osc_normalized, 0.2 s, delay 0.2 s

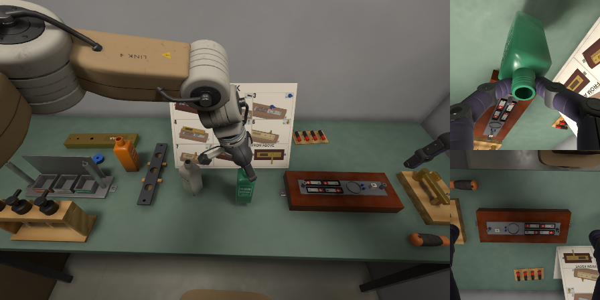R 310 -358 374, 0 0 -100, 0 100 0, 126, tips 0 -74 146, 0 74 147. L 416 -38 185, 13 -27 -95, 90 44 0, 16, tips 0 15 145, 0 -17 146. Base. Head 3 49. Camera 95 1 632, 66 3 -75, 5 -100 0

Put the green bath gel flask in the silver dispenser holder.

[0.000, 0.000, 0.000, 0.000, 0.000, 0.000, -1.00, 0.000, 0.000, 0.000, 0.000, 0.000, 0.000, -0.065, 0.228, 0.195, -0.001, 0.008, 0.016, 0.98, 0.000, 0.000, 0.000, 0.000, 0.000, 0.000, 0.000, 0.000, 0.000, 0.000, 0.000]
